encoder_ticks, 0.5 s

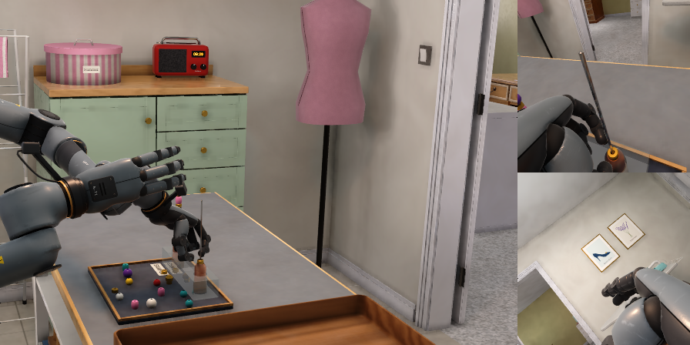R joints -31 18 28 134 -81 27 -163, 435 -310 352, 69 73 -2, 70 -66 27, 96, tips 17 -13 122, 29 106 123, 6 107 125, -18 107 121. L joints 67 22 -82 87 32 -82 139, 617 -84 80, 19 -35 -92, -73 -67 10, 10, tips 17 -28 107, 26 -64 109, 6 -44 75, -13 -40 66. Torso joints 709. Base. Camera 78 -1494 640, 42 88 -23, 90 -43 4
1690,2253,2365,3577,1130,2354,188,96,17,-13,122,29,106,123,6,107,125,-18,107,121,2811,2295,1116,3043,2410,1119,3625,10,17,-28,107,26,-64,109,6,-44,75,-13,-40,66,709,0,0,2048

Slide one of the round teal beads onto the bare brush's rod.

1690,2253,2365,3577,1130,2354,189,96,17,-13,122,29,106,124,6,107,125,-18,107,121,2793,2338,1122,3112,2399,1096,3633,10,17,-28,107,25,-64,109,6,-44,74,-13,-40,66,709,0,0,2048
